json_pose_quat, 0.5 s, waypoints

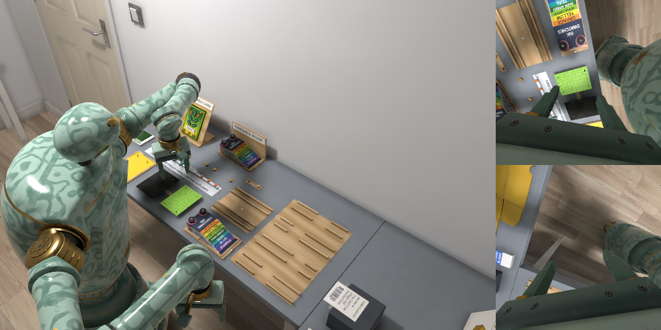R 453 -304 159, 0 -1 -100, -100 -1 0, 88. L 312 173 190, 0 1 -100, -92 -38 0, 70. Base. Camera 580 -791 1096, -2 74 -67, 100 3 0
{"right": {"position": [0.453, -0.304, 0.159], "rotation": [0.003, 0.710, -0.704, 0.002], "gripper": 0.088}, "left": {"position": [0.312, 0.173, 0.190], "rotation": [0.003, -0.831, 0.556, 0.001], "gripper": 0.070}, "base": [0.000, 0.000, 0.000]}

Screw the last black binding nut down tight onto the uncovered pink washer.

{"done": true}
